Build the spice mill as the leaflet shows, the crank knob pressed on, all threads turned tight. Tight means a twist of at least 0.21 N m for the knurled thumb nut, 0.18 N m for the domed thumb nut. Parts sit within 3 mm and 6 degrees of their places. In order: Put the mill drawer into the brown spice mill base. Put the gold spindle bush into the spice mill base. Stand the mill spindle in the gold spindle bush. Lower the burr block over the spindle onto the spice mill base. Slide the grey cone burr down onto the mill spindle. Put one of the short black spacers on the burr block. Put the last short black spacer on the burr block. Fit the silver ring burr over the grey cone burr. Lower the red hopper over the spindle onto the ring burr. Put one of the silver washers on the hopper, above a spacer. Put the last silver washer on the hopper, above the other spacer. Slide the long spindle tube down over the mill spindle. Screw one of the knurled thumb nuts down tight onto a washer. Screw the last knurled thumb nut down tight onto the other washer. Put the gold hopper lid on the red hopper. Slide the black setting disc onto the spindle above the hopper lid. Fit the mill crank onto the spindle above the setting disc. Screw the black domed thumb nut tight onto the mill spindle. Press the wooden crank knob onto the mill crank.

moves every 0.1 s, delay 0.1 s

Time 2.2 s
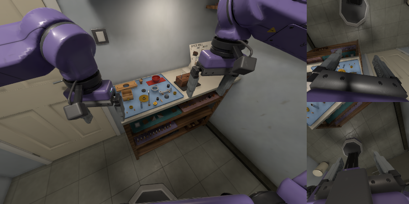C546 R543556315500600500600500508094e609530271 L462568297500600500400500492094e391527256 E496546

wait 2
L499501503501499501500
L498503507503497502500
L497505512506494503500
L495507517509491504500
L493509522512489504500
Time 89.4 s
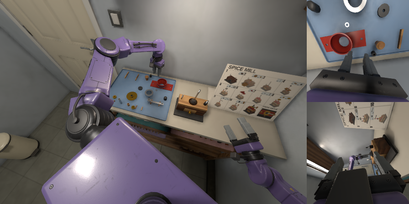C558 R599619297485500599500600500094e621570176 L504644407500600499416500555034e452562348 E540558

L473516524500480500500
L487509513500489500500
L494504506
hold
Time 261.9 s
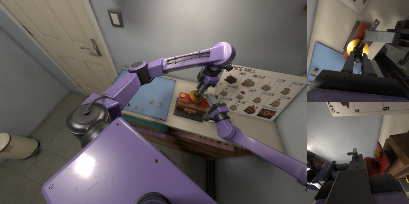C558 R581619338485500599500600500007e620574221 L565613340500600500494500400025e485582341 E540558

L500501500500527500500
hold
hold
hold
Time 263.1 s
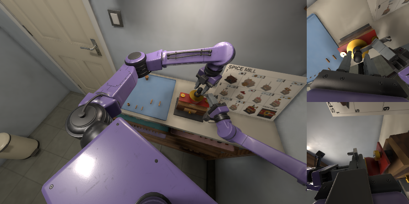C558 R581619338485500599500600500007e620574220 L565612340500600500574500433038e483570343 E540558

L500499501500429500500
L500500500500430500500e497483500
L500500500500430500500
L500500500500430500500e497482499
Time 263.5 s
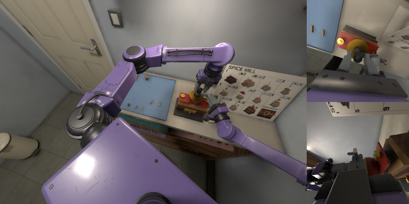C558 R581620338485500599500600500007e620574221 L565613340500600500600500500038e482566343 E540558

L500499500500430500500
L500500500500430500500e499480497
L500500500500430500500
L500500500500429500500e500479495
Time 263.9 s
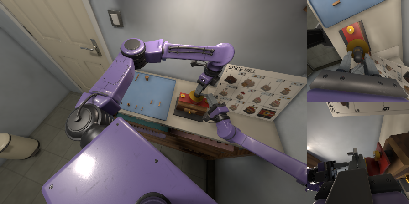C558 R581619338485500599500600500007e620574221 L565613340500600500567500574038e482559343 E540558

L500499500500429500500e500480495
L500499500500430500500
L499499500500430500500e501480494
L499500500500430500500
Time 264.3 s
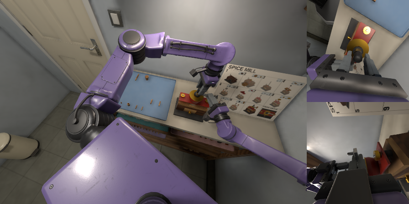C558 R581619338485500599500600500007e620574220 L565613340500600500491500600038e482552341 E540558

L500500499500430500500e502481492
L500500500500430500500
L500500500500430500500e503480490
L500499500500429500500
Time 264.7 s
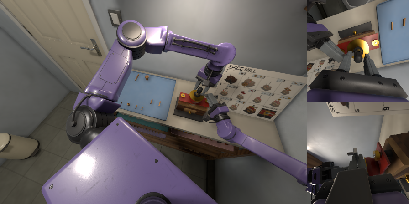C558 R581619338485500599500600500007e620574221 L565613340500600500420500560038e483545338 E540558

L500499500500429500500e504480488
L500499500500437500462
L500500500500478500500
L500500500500524500500e497509506
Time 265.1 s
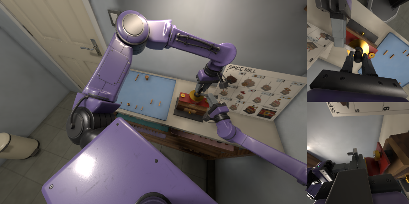C558 R581619338485500599500600500007e620574221 L565613340500600500401500486024e484538334 E540558

L499500500500559500500
L499500500500572500500e493524515
L499501500500575500500
L500501500500575500500e496525512
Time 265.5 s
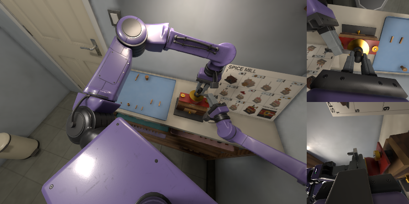C558 R581619338485500599500600500007e620574220 L565613340500600500411500546024e483541336 E540558

L500502500500575500500
L500503500500575500500e498526510
L500503500500575500500
L500503500500576500500e499526508
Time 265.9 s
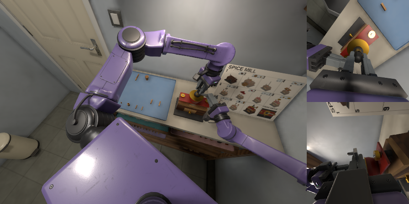C558 R581619338485500599500600500007e620574221 L565613340500600500491500600024e482551341 E540558

L500503500500576500500
L500503500500576501500e500525505
L500503500500575501500
L500503500500575500500e502523503
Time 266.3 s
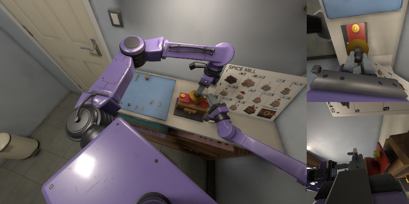C558 R581619338485500599500600500007e620574221 L565613340500600500572500569024e482559343 E540558

L500503500500575500500e500525503
L500503500500575500500
L500503500500575500500e503523501
L500503500500576500500
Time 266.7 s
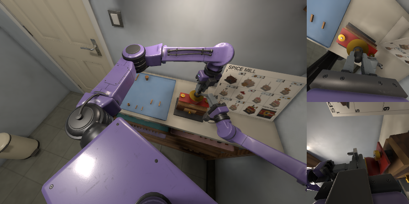C558 R581620338485500599500600500007e620574221 L565613340500600500599500488024e482566344 E540558

Re500501500 L500503500500576500500e503524499
L500503500500576501500
L500503500500575501500e505525497
L500503500500575500500
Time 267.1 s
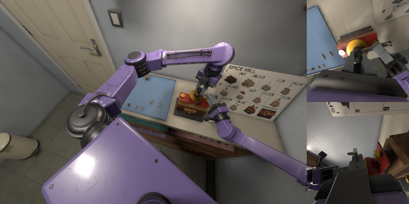C558 R581620338485500599500600500007e620574221 L565613340500600500562500421024e483572343 E540558

L500503500500575500500e503526496
L500503500500576500500
L500502500500576500500e506524494
L500501500500572500500
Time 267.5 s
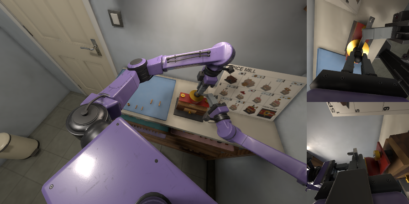C558 R581619338485500599500600500007e620574221 L565613340500600500467500406024e485581342 E540558

L500500500500551500500
hold
hold
L500500499500502500500
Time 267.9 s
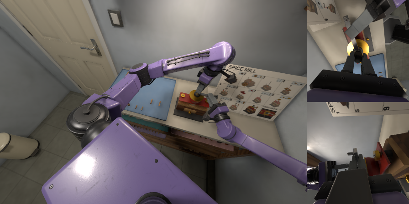C558 R581619338485500599500600500007e620574220 L565613340500600500430500429024e485584341 E540558

hold
L500500499500496500514
L500500500500476500500e499497501
L500500500500452500500
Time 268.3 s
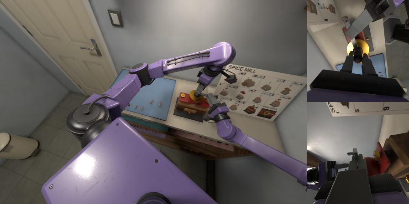C558 R581619338485500599500600500007e620574220 L565613340500600500431500427038e485584341 E540558

L500500500500434500500e495483505
L500500500500427500500
L500500500500426500500e494477505
L500500500500425500500e495478504
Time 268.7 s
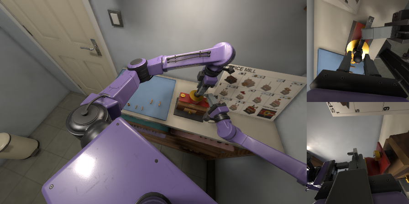C558 R581619338485500599500600500007e620574220 L565613340500600500499500400038e484579342 E540558

L500499500500425500500
L499499500500425500500e495478502
L500499500500425500500
L499500500500425500500e496482501
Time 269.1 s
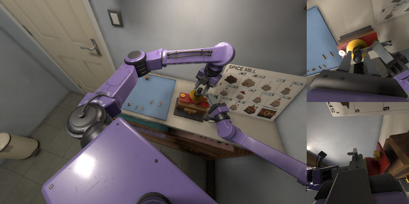C558 R581619338485500599500600500007e620574220 L565613340500600500577500436038e483571343 E540558

L500500500500425500500
L500500500500426500500e499481499
L500500500500426500500
L500500500500426500500e499478497
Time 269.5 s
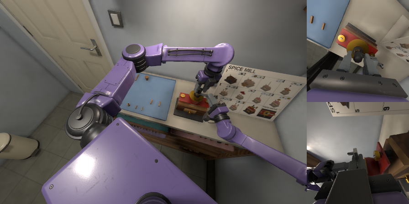C558 R581619338485500599500600500007e620574221 L565614340500600500598500518038e482564343 E540558

L500499500500425500500e499479497
L500499500500425500500
L500499500500425500500e500478495
L500500500500425500500
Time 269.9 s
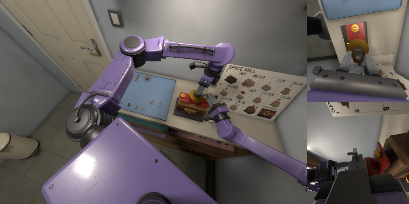C558 R581619338485500599500600500007e620574220 L565613340500600500548500588038e482557342 E540558

L500500500500426500500e501480494
L500499500500426500500
L500499500500426500500e503480492
L499499500500425500500
